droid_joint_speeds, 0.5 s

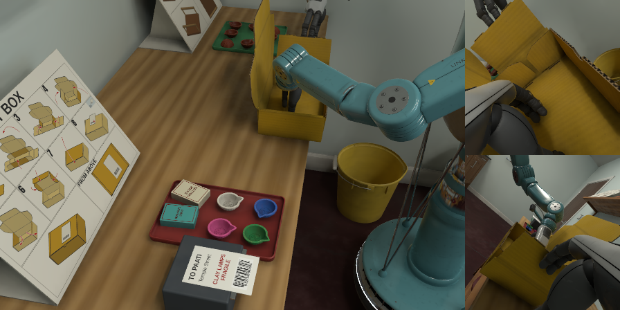R joints 53 55 -56 84 126 -59 -79, 491 -216 114, 7 40 -92, 16 90 40, 72, tips 15 3 124, 21 90 126, 4 91 125. L joints 57 17 -62 71 74 -60 -42, 516 21 17, 0 0 -100, -18 98 0, 57, tips 15 -12 124, 21 -84 125, 4 -83 125. Torso joints 315. Base. Camera 444 1048 700, 17 -75 -64, -98 -22 0

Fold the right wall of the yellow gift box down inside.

[0.17, -0.29, -0.18, 0.00, -0.20, 0.06, 0.19, 0.24, 0.000, 0.000, 0.000, 0.000, 0.000, 0.000, 0.000, 0.000, 0.000, 0.00, 0.00, 0.00, -0.01, 0.00, 0.01, -0.01, 0.39, 0.000, 0.000, 0.000, 0.000, 0.000, 0.000, 0.000, 0.000, 0.000, 0.003, 0.000, 0.000, 0.000]
